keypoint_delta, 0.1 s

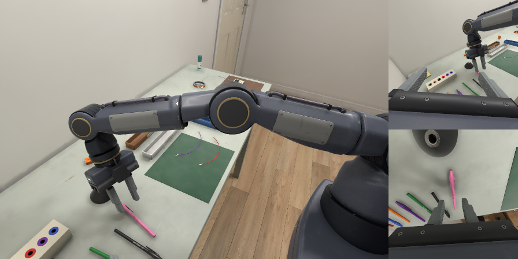R -137 505 350, 33 90 -28, 64 0 77, 36. L -133 317 100, -53 28 80, 85 24 47, 110. Camera 561, 4 60 80, 100 -7 0

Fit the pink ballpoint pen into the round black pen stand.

R500500500500499500500499500 L500500500500500500500500500
